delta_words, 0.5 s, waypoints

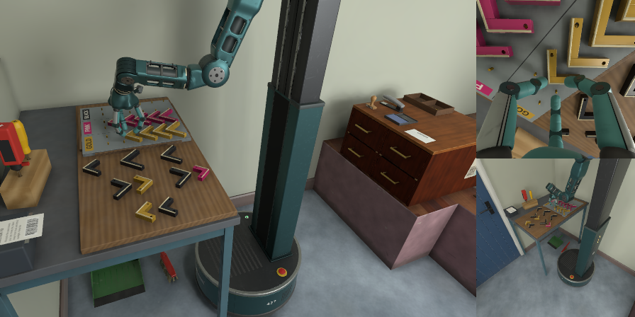R -356 557 999, 0 100 0, 63 0 -78, 33, tips 0 -25 153, 22 13 152, -21 12 152. Base. Camera 1487, 4 55 84, 100 -6 0

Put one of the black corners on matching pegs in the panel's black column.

R right 6 up 4 near 33 tipnear 3 cw 51 tipleft 2 open 1t500500500i499500500m500500500 B500500500
